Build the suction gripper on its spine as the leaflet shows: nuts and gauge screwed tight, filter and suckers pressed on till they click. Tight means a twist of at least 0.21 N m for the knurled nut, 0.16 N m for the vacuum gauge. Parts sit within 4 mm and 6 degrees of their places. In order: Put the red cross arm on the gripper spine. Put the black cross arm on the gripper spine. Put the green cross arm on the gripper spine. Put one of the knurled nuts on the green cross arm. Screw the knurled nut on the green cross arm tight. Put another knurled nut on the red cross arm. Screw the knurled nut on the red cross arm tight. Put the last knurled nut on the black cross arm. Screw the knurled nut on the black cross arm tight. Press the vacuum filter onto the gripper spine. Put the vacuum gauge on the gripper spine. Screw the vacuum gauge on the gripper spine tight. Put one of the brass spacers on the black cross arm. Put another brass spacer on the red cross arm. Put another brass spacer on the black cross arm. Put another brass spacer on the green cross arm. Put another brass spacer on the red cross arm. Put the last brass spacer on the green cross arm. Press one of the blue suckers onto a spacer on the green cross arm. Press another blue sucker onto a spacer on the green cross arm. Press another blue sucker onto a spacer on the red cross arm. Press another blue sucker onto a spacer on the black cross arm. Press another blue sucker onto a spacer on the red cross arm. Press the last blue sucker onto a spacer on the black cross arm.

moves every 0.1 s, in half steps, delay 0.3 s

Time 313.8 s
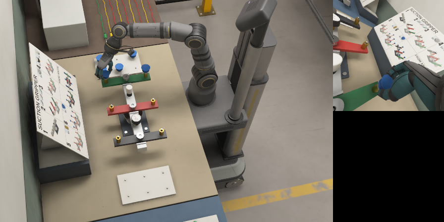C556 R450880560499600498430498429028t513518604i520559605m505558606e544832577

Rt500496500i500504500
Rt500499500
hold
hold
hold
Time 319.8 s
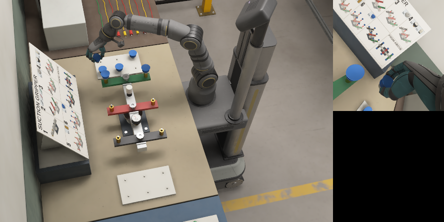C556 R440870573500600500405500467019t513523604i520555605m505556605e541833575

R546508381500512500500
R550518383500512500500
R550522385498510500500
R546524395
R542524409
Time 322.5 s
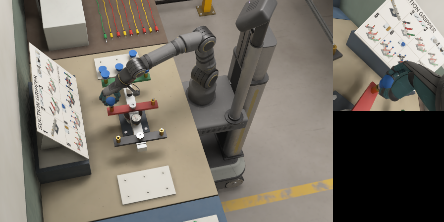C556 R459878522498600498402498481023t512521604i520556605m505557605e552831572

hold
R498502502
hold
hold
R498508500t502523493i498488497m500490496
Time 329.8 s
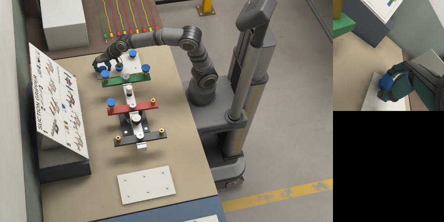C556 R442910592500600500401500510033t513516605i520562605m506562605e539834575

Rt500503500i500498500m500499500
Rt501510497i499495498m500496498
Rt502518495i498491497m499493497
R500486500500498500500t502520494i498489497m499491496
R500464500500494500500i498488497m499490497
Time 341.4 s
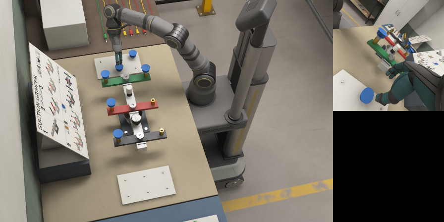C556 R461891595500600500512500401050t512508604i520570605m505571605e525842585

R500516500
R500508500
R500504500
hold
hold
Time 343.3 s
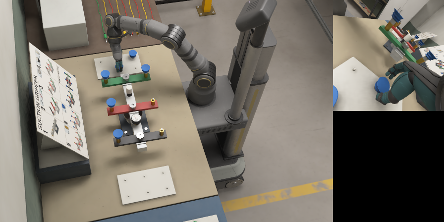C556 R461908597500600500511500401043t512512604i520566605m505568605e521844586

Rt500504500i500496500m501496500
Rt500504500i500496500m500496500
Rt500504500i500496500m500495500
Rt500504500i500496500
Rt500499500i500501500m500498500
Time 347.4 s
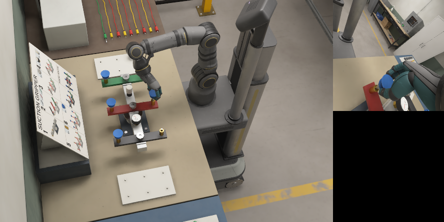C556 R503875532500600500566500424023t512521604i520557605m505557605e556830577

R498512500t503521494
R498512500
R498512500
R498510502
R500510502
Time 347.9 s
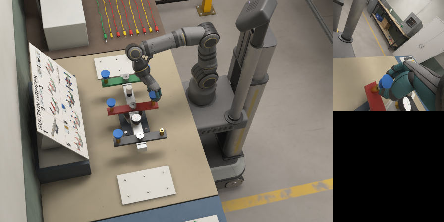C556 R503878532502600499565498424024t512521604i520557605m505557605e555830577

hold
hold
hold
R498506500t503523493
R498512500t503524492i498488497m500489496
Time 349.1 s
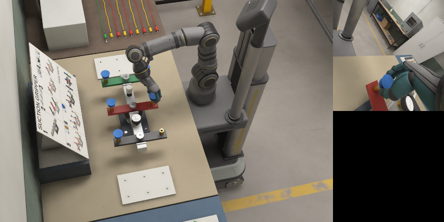C556 R503880532502600499566498424024t513521604i520557605m506557605e555830577

R498494500
R498494500
hold
R500494502
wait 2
R500498502t501519495i499491498m499491497
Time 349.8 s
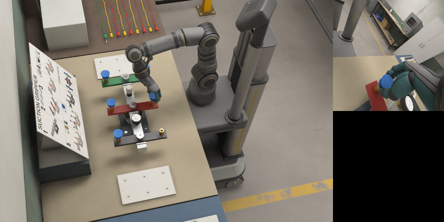C556 R503880532502600499566498425024t513521604i520557606m505557605e555830577

R500500502t500506499i500497499m500497499
Rt500499500i500501500m500501500
Rt500499500i500501500
Rt500499500i500502500m500502500
R498500500t501498500i500502500m500502500
Rt501495500i500505500m500506500
Rt500491500i500509500m500509500
Rt500493500
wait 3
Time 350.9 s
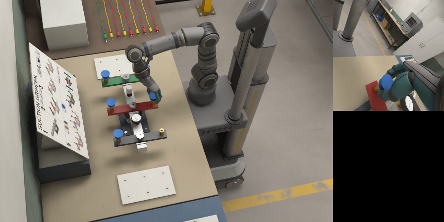C556 R503880532502600499566498424038t513514605i520564606m506564606e555830577

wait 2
R500496502
R500480502500502500500
R498460502500504500500
R496442506500510500500
R492436516500518500500t500498500i500502500m500502500
R483444548500528500500
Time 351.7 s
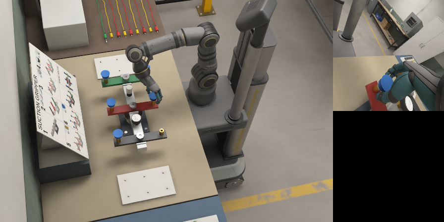C556 R503879532502600499565498424046t513510605i520568606m506569605e556830577

R471460583500534500500
R462480611500538500500
R458494625500540500500
R456504629500540500500
R456508631502542500500
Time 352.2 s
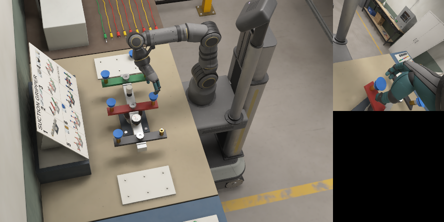C556 R500867539501600499553498415049t513509605i520570606m506570605e558830578

R456514631502542500500
R458518631502542500500
R460522631502542500500
R462526631502542502500
R462530629502542502500
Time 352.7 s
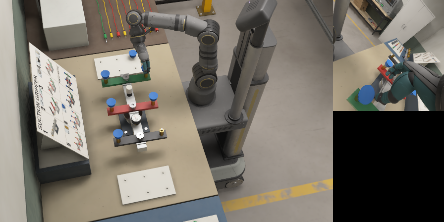C556 R491868566501600498525498403050t513508605i520570606m506570605e557830580

R464534629502540502500
R466538627502542500500
R466546625502542500500
R468558617502542500500e438520521
R472572603504540500500
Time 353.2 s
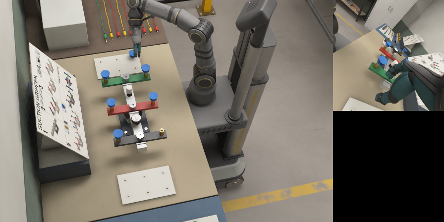C556 R482874597500600498491498400050t513508605i520570606m506570605e546832584

R481588568504538500500
R489598536502534500500
R496594510502524500500
R498580502502514500500
R500554498
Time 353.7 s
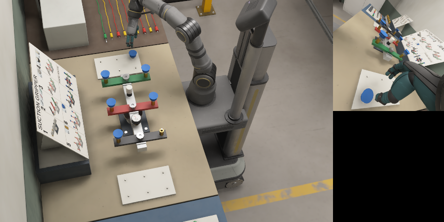C556 R477887618500600499464499407050t513508605i520570606m506570605e537835588

R498530498
R500514498
R498508500
hold
hold
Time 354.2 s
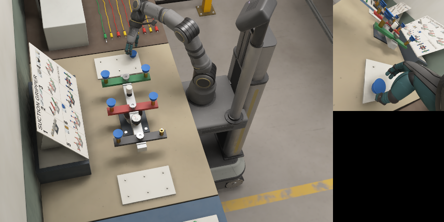C556 R476902619500600500454500411050t513508605i520570606m506570605e536836588

hold
R500514500
R500528500t500503500i500498500m500497500
R500540500t500505500i500496500m500495500
R500538500500502500500i500496500m500495500
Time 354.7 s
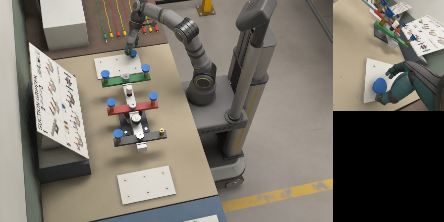C556 R476903620500600500454500411050t513508605i520570606m506570605e535836588

R500524498t500505500i500495500m500495500
R500512498t500504500i500495500m500495500
Rt500504500i500494500m500494500
R498500500t500504500i500494500m500494500
Rt500504500i500494500m500494500
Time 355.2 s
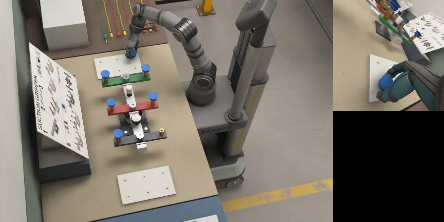C556 R477910619500600500453500412038t513514605i520565606m506564606e534837588

Rt500505500i500494500m500494500
Rt500502500i500494500m500499500
Rt500505499i500497499m500497499
Rt501513497i499494498m500493497
R500496500500498500500t501520494i498491497m499490496
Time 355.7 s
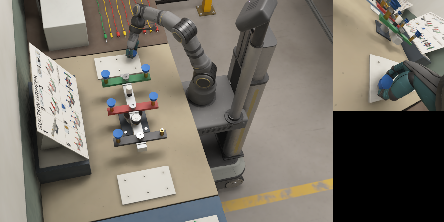C556 R476910619500600500453500412027t513518605i520557606m506557606e533837588

R500480500500496500500t501520494i498490497m499490496
R500460500500490500500i499488497m499489496
R500434498500482500500m500489496
R500416490500474500500t502518495
R499410462500466500500i498490497
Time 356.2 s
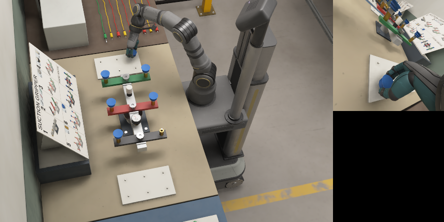C556 R476909619500600500455500411022t513522604i520556605m505556605e534837588

R499414430500462500500
R500424400498458500500
R502434386498458500500
R502442378500456500500
R502448376500456498500
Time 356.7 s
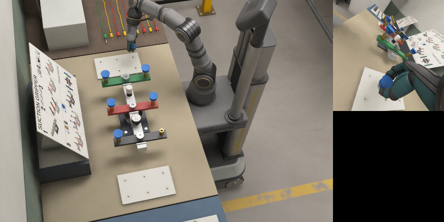C556 R476891612500600500475500403020t513522604i520554605m506554605e537835587

R504450374500456498500
R506454374498456498500
R508456372498456500500
R512462372498456500500
R518464372498458500500
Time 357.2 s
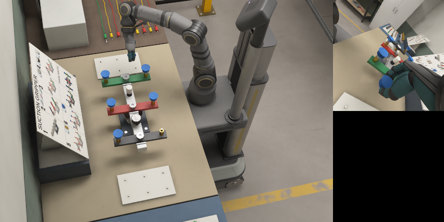C556 R477879586500600501508501400020t513522604i520554605m506554605e544832582

R524468372498458500500
R532474371498456500500
R538478373498456500500
R544484373498456500500
R548488375500460500500
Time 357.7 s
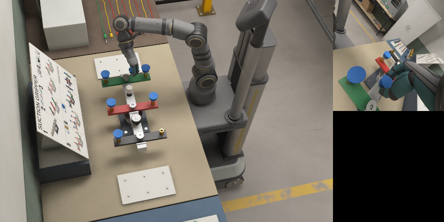C556 R481871558500600500539500408019t513522604i520554605m506554605e545832578

R554494377500470500500
R560498381
R564500383498494498500
R568502385
R568506385
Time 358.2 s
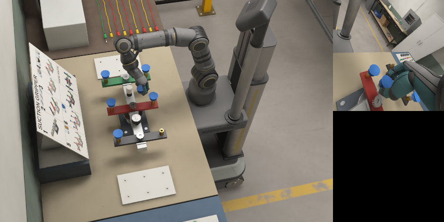C556 R491868530499600501564501423019t513522604i520554605m506554605e545832573

R566508387498500500500
R560510397
R552512411
R535516439
R519522466
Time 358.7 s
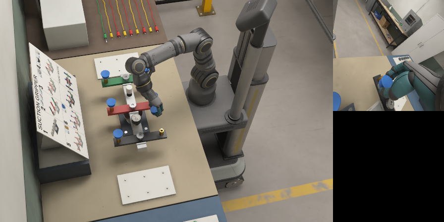C556 R506869505500600500565500424019t513522604i520554605m506554605e548832570

R506520488
R502516498
R498510502
R498506502
R498504502
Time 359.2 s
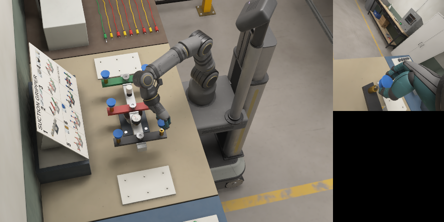C556 R512873494500600500565500424020t513522604i520554605m505554605e548832567

hold
hold
hold
hold
hold
hold
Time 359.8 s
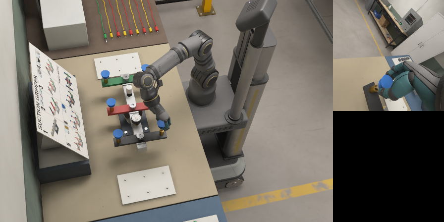C556 R512875494500600500565500424023t513520604i520555606m505555605e548832567

R498498502
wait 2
R498502502
R498504502498500498500
R498508502496500496500
R498510502
R500510502
R500510502
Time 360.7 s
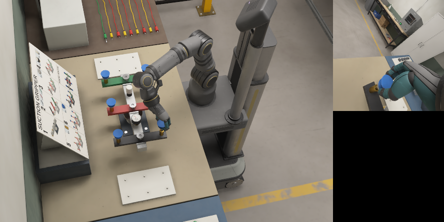C556 R512875494501600499565499424024t513520605i520556606m505556605e548832567

R500510502
R498512500
R498512500
R498512502
R498510502
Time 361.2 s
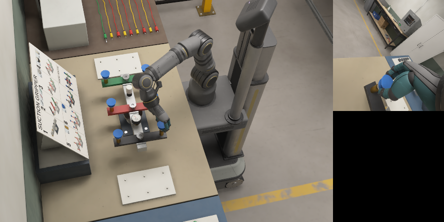C556 R512877494502600498565497424024t513520605i520556606m505556605e548832567

hold
hold
hold
R498506502t502523493i498488496
R498512502t502524492i498487495m499488495
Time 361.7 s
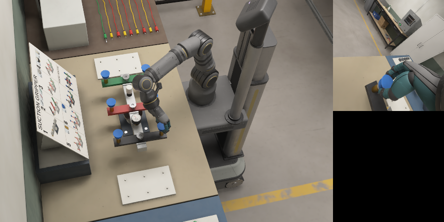C556 R512879494502600498565497424024t513520604i520556606m505556606e548832567

R498516502
R498520502i498487496
R498522502
hold
R496512502
R496504502
R496498502
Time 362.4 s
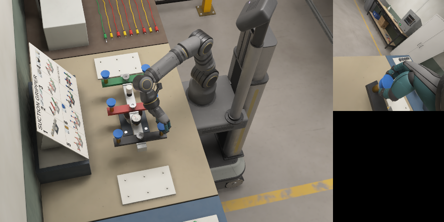C556 R512880494502600497565497424023t513520604i520556605m504556605e548832567

R496492502
R498492502
hold
R498494502
hold
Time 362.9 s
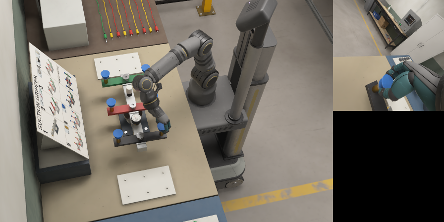C556 R512880494502600498565497424023t513521604i521556605m504557605e548832567

hold
R498496502t501512497i499493498m500493498
R498498502t499500500i500499500m500499500
R498500502t500499500i500501500m500501500
Rt500499500i500502500m500502500
Rt500498500i500502500
Rt500497500i500502500m500502500
Rt500492500i499508500m500508499
Rt500492500i499509499m501509499
hold
Ri500503500
hold
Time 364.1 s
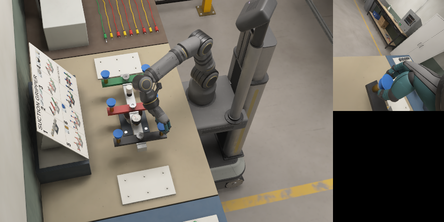C556 R512880494502600498565497424034t513516604i521562606m504562606e548832567

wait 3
R498498502
R498484502
R498466502
R500436502
R500408502t500499500i500501500m500501500
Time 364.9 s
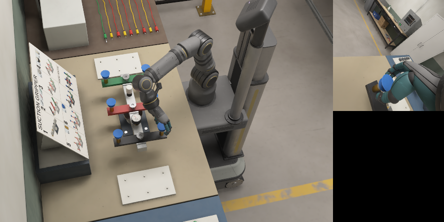C556 R512880494502600498565497424046t513510604i520569606m505569605e548832567

R506390514t500493500i500507500m500507500
R513386530500500498500t500488500i500512500m500512500
R521402544
R525426546
R521460536
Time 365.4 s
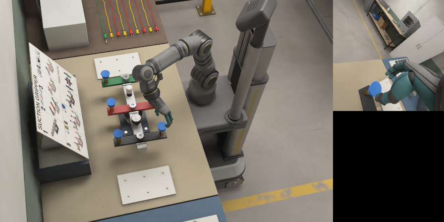C556 R513863496502600498565497424054t513506604i520573606m505573605e548832567

R512490522
R504504512
hold
R500502502
hold
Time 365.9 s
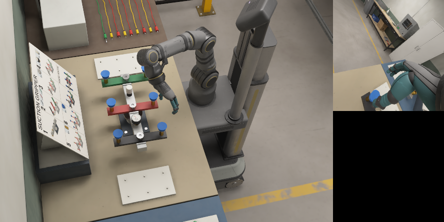C556 R517852503502600498565497424070t513498604i520580606m505580605e551831570

hold
hold
hold
hold
hold
hold
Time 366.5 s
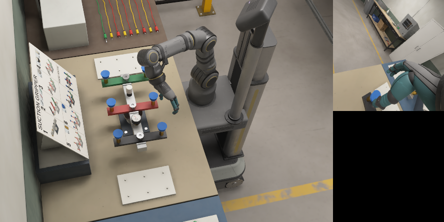C556 R517852503502600498565497424070t513498604i520580606m505581605e552831571

hold
hold
hold
hold
hold
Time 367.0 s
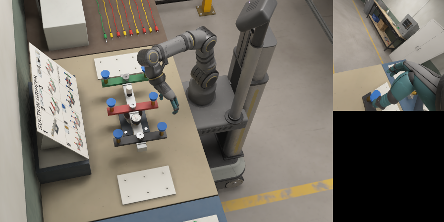C556 R517852503502600498565497424070t513498604i520580606m505581605e552831571

done
